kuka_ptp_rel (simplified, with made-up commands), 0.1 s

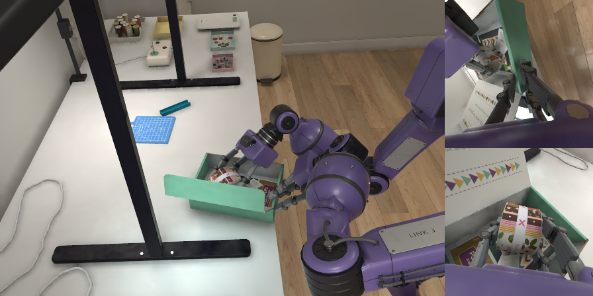R joints 48 12 22 117 30 -89 155, 659 -196 55, 68 34 -65, 45 -89 0, 63. L joints 109 35 -84 124 -144 91 9, 519 -125 71, 61 -17 -78, -75 21 -63, 15. Torso joints 317. Camera 628 599 896, 3 -75 -66, -100 0 -6

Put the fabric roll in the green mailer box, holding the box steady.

R: PTP_REL {A1 -0.03, A2 -0.09, A3 -0.08, A4 -0.21, A5 -0.10, A6 0.25, A7 -0.10}
R: GRIP(82.1)
L: GRIP(13.1)
